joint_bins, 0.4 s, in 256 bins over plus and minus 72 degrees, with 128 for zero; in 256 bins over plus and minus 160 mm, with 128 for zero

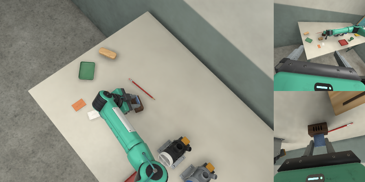R joints 59 50 -77 81 -155 88 -73, 679 -528 874, 25 -70 -67, 94 34 0, 39. L joints 72 28 -40 82 -79 79 -29, 698 79 1247, 12 -84 -52, -98 -19 9, 110. Torso joints 687. Camera 235 -424 2052, 39 -9 -92, -5 -100 8

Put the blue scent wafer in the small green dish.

133 130 132 135 131 134 131 65 128 128 128 128 128 128 128 255 128
